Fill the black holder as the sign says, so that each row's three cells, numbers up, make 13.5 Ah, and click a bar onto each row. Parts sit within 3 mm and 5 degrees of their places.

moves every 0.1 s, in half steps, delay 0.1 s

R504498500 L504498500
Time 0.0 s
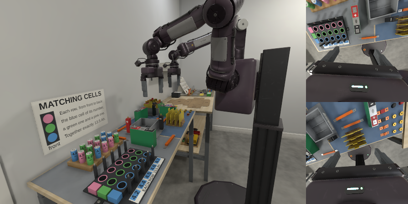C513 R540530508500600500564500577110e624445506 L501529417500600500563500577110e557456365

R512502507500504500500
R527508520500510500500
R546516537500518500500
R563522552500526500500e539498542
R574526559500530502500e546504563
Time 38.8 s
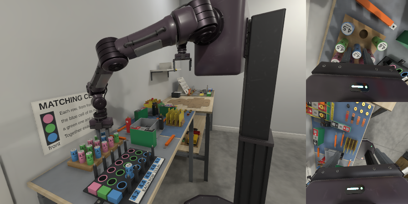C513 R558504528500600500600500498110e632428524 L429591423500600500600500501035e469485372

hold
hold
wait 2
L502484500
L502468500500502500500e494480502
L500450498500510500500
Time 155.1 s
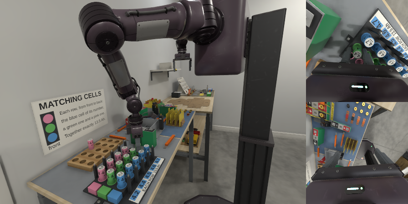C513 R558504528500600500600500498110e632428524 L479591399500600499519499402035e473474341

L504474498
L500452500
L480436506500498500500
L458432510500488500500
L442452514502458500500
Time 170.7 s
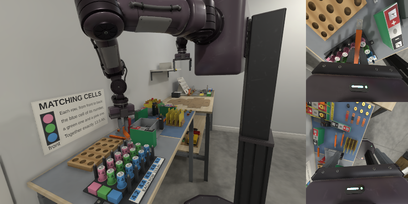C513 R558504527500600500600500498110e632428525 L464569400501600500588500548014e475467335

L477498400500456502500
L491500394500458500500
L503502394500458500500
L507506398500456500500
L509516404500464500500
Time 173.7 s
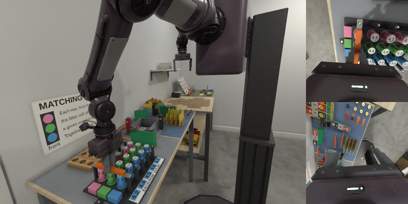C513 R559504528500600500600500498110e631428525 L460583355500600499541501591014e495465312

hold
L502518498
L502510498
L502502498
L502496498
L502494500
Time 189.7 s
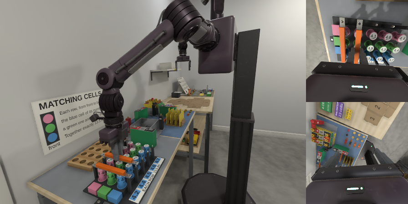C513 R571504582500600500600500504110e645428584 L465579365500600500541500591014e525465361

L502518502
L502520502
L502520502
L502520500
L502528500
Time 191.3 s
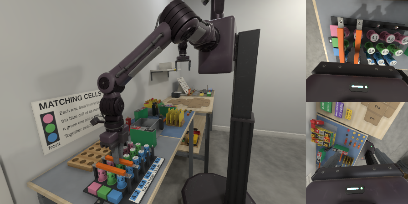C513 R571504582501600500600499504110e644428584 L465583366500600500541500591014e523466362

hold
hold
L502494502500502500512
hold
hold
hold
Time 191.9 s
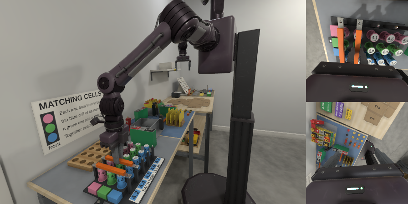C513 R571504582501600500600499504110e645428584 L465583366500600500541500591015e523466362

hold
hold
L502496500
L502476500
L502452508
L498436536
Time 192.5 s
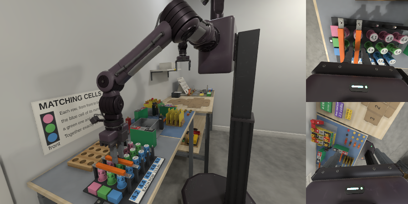C513 R571504582501600500600499504110e645428584 L464580366500600500541500591026e524465362

L495434560500502500500
L492454562498514502500
L491478556498528502500
L488490561498536502500
L488494573496538502500
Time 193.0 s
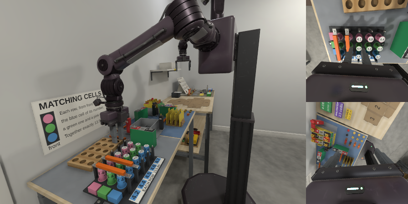C513 R571504582500600500600500504110e645428584 L462567379499600499551501586026e527464360

L487498589496540502500
L486498601496540504500
L484496605496538504500
L484498607498538504500e441502547
L484498607498540502500
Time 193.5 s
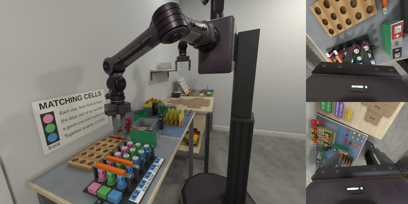C513 R571504582501600500600499504110e645428584 L458566401496600497577505564026e516466368

L482496605496540504500
L484498603496538504500
L484498605498538504500
L484498605498538502500e449500577
L484498605496538502500e451498587
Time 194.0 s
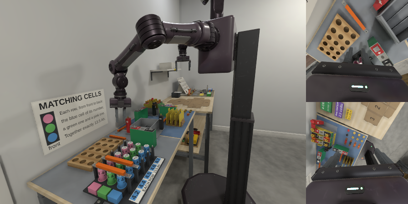C513 R571504582501600500600499504110e645428584 L453566430492600496595509531026e501467384

L480496607496538504500
L482498605498538504500
L484498603498540504500
L484498599498540504500
L487498583498538504500
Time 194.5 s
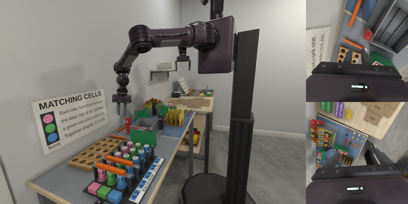C513 R571504583500600500600500504110e645428584 L447566460488599496599512494026e491467407

L490500566496536504500
L491500558498534504500
L491506558498528502500
L491528558498516502500
L493554556e509532583
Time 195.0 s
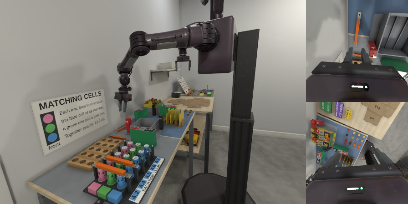C513 R571504582500600500600500504110e645428584 L443567483484599498590514458026e489468425

L496582536e516548569
L499594512e519556553
L502580496
L500554494
L500526494502500500500
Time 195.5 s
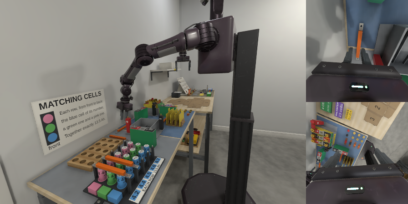C513 R571504583500600500600500504110e645428584 L442588491484599498589514456026e492480441

L502506496
hold
hold
hold
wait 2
L502500494
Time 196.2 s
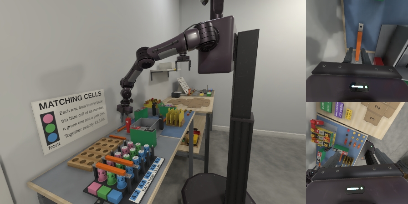C513 R571504583500600500600500504110e645428584 L442591491484599498589514456026e493482442

L502500492
hold
hold
hold
L502516498
L502534498
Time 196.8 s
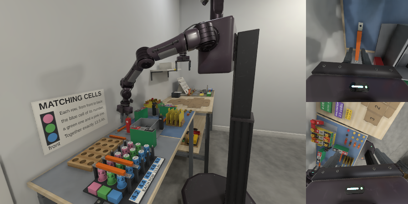C513 R571504583500600500600500504110e645428584 L442591490484599498589514456026e493482442

L502540498
L500534500
L502518498
L504504498
hold
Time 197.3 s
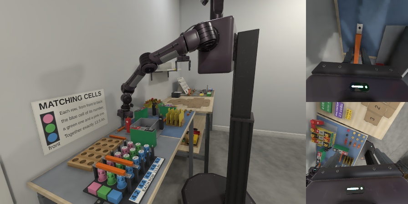C513 R571504583500600500600500504110e645428584 L442600490484599498589514456026e496489447

L502498496500500500474
hold
hold
hold
hold
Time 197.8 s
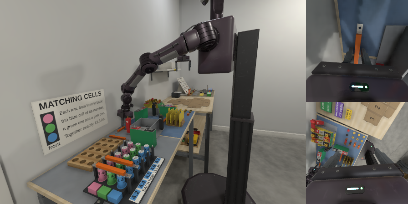C513 R571504583500600500600500504110e645428584 L442600490484599498589514456026e496489447

hold
hold
hold
L502476498
L502452498
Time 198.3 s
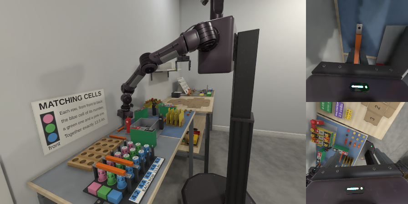C513 R571504583500600500600500504110e645428584 L442600490484599498589514456014e496489447

L502424496
L504402494
L502388496
L502392492500498500500e486436471
L508416466504488502500
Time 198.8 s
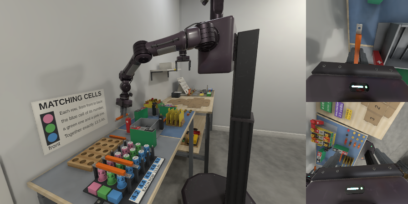C513 R571504582500600500600500504110e645428584 L442576490483599499589514456014e490475436

L514444437506476504500
L517468415510466507500
L520482403510462507500
L520490395512460507500
L522492393512460507500
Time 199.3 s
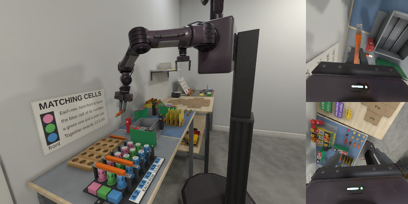C513 R571504582500600500600500504110e645429584 L446564470478598500596522483014e490467412

L524494397508460502500
L524496403506460498500
L524496401506458496500
L524496397506458494500
L526496393506458492500
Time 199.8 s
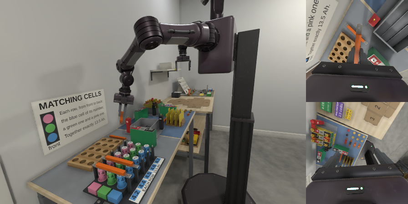C513 R571504582500600500600500504110e645428584 L452563442477597499595522524014e500467386

L526496393508458492500
L526496399508458492500
L526498401506458492500
L526500401505460490500
L526502399501460490500
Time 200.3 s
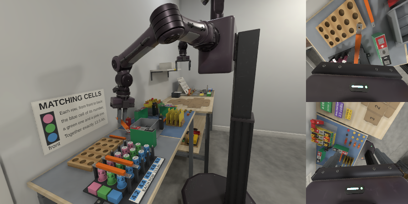C513 R571504582500600500600500504110e645428584 L458563416485599499581513557014e516465368

L526506399499460488500
L528510401497460484500
L525512413497460482500
L522518427497462484500
L520532435497472488500
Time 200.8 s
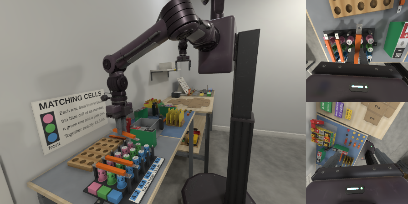C513 R571504582500600500600500504110e645428584 L464565390499600495554505584014e524464362

L517546441496482494500
L512550461498492498500
L507544484
L504524498
L504506500
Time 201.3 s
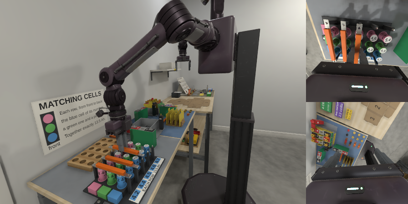C513 R571504582500600500600500504110e645428584 L467578377507600493541503591014e521466364

L502498500
hold
hold
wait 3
L502496504
L502496506
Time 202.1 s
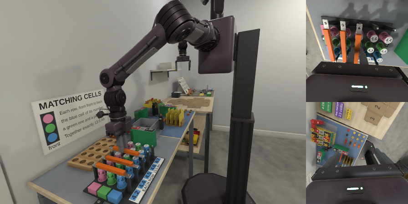C513 R571504582500600500600500504110e645428584 L467578377506600493541503591014e521466364

hold
hold
L504508500
L504518500
L504522500
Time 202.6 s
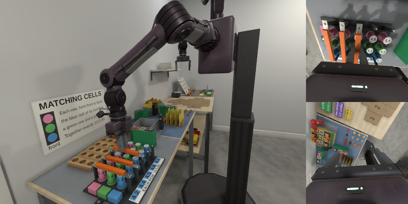C513 R571504582500600500600500504110e645428584 L467578378506600493541503591014e520466364

L504522500
L502520500
L504526500
hold
L504526500
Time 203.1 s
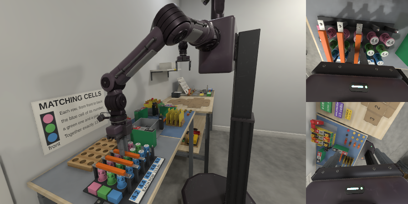C513 R572504583500600500600500504110e645428584 L467582378507600493541504591014e518467366

hold
hold
hold
L504518500
L504510500
L504502500
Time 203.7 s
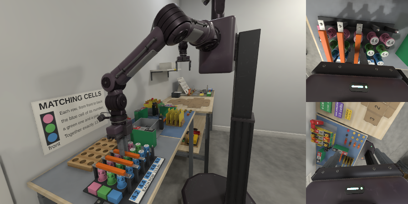C513 R572504583500600500600500504110e644428584 L467582378506600493541504591014e518467366

L504496500
L504494500
hold
hold
L504494500498500500512
hold
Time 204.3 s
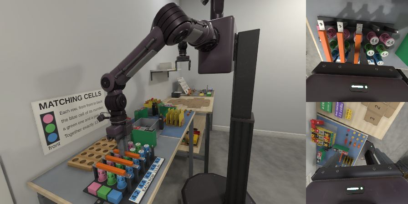C513 R571504582501600500600499504110e645428584 L467582378506600494541503591014e519467365

hold
hold
L502498500500500500500
hold
L502488502
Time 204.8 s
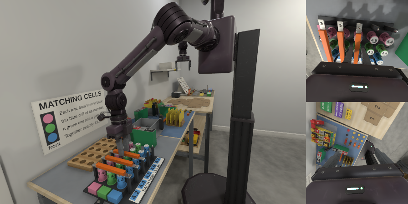C513 R571504582500600500600500504110e645428584 L468582378506600493541503591026e519467365

L502464504
L495444522
L485434549
L476444575502500500500
L466468594502500502500
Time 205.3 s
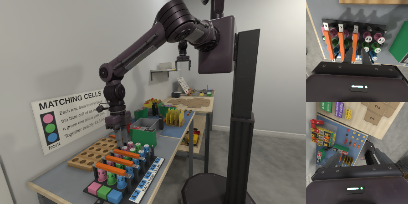C513 R571504582500600500600500504110e645428584 L466571383506600494541503591026e521465364

L462486604504500504500
L462496604
L462498602504500502500
L464498604e446508563
L466498602502500504500e448504567
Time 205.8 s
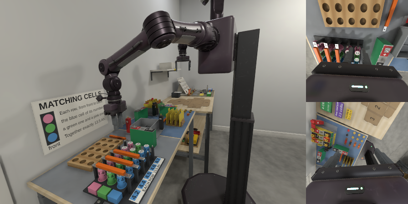C513 R571504582501600500600499504110e645428584 L456567407504600496541502591026e508468375

L464496604504500504500
L464500604504500504500
L464502604504500504500
L467518592504500504500
L474542575
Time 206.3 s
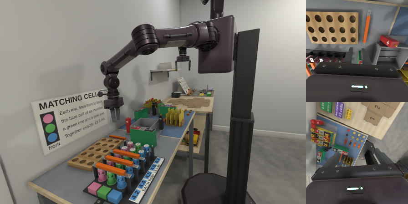C513 R571504582500600500600500504110e645428584 L444567439501600499541500591026e496471395

L485568549
L495590520
L500588500e497540544
L502568496
L502538498
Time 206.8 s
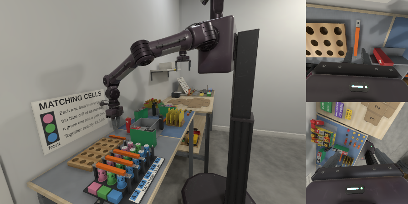C513 R571504582500600500600500504110e645428584 L440587451500600500541500591026e492481412

L504516498
hold
hold
hold
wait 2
L502498496
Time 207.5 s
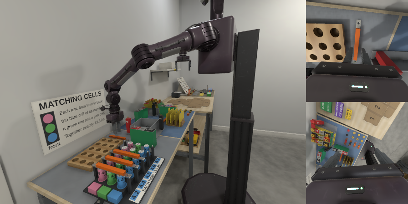C513 R571504582500600500600500504110e645429584 L440592451500600500541500591026e492483414

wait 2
L504498498
hold
L502500498
L502510498
L502520500
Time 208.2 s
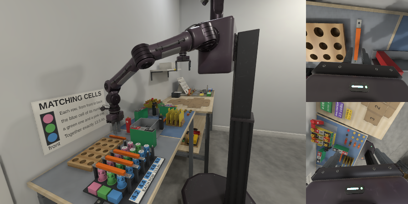C513 R571504582500600500600500504110e645429584 L440592450500600500541500591026e492483413

L500526500
L500528502500502500500
L502526500
L502520500
L502510498
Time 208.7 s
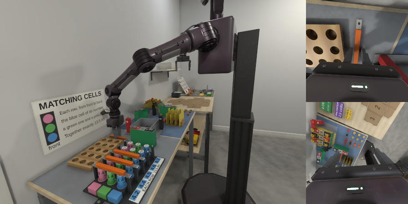C513 R571504582500600500600500504110e645429584 L440599450500600500542500591026e493488418

hold
hold
L502498498500500500474
hold
L504498500
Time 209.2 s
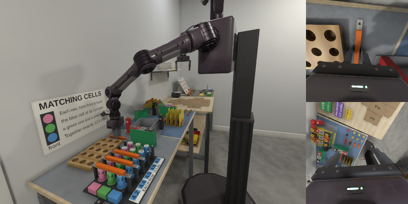C513 R571504582500600500600500504110e645429584 L440601450500600500542500591026e493489420

hold
hold
hold
hold
hold
L502478498
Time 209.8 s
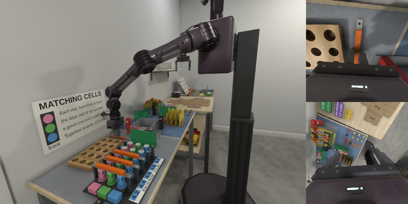C513 R571504582500600500600500504110e645429584 L440601450500600500542500591014e493489420

L502456498
L502428498
L504408498
L504396498e496446464
L506398494e498448468
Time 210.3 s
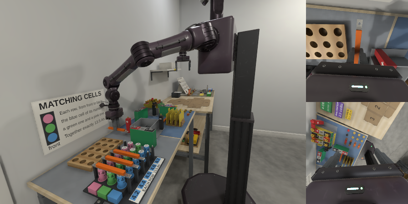C513 R571504582500600500600500504110e645429584 L440584450500600500542500591014e492481411

L521414475e507458452
L541438454e520468431
L558466433
L567486422
L569496416
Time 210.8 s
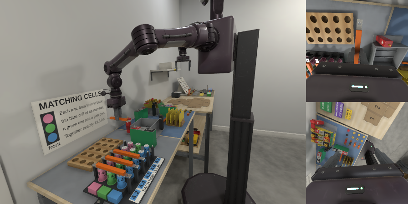C513 R571504582500600500600500504110e645429584 L449567439500600500542500591014e497470393

L567498416
L563500415
L559500413
L555498409
L551498407
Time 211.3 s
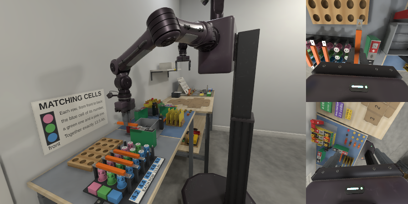C513 R571504582500600500600500504110e645428584 L466567415500600500542500591014e513467370

L546498404
L540504404
L521526417500498500500
L504548434
L496552462
